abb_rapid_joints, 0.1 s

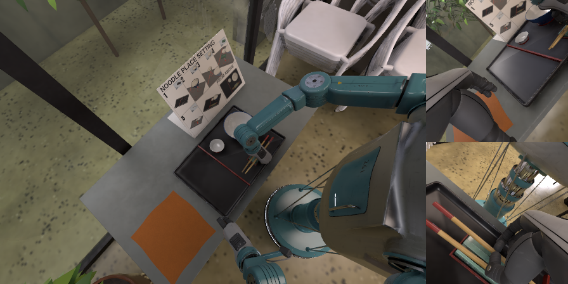R joints 75 5 -93 65 94 -90 -108, 421 -41 827, 18 -14 -97, -97 16 -20, 0, tips 18 38 105, 19 54 108, 7 45 63. L joints 72 87 -84 137 53 -48 40, 385 290 955, 0 0 -100, -92 38 0, 96, tips 15 12 123, 21 -106 124, 4 -106 125. Torso joints 326. Base. Camera 417 288 1681, 24 -33 -91, -89 -46 -6
T_ROB_R: MoveAbsJ [74.5,5.3,-93.3,64.8,94.4,-89.8,-108.3], vmax, fine, tool0;
T_ROB_R: g_MoveTo 0.0;
T_ROB_R: Set_thumb [17.8,37.5,105.5];
T_ROB_R: Set_index [19.0,54.0,107.9];
T_ROB_R: Set_middle [6.7,44.9,63.1];
T_ROB_L: MoveAbsJ [72.4,86.7,-83.8,136.9,52.9,-47.9,39.6], vmax, fine, tool0;
T_ROB_L: g_MoveTo 96.0;
T_ROB_L: Set_thumb [15.2,12.0,123.1];
T_ROB_L: Set_index [21.2,-105.7,124.2];
T_ROB_L: Set_middle [4.1,-106.2,125.3];
Set_torso [326.1];
Set_base [0.0,0.0,0.0];

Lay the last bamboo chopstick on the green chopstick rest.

T_ROB_R: MoveAbsJ [73.9,5.1,-93.5,64.0,93.9,-89.3,-108.9], vmax, fine, tool0;
T_ROB_R: Set_thumb [19.6,49.4,98.9];
T_ROB_R: Set_index [21.8,41.0,97.9];
Set_base [0.1,0.0,0.0];
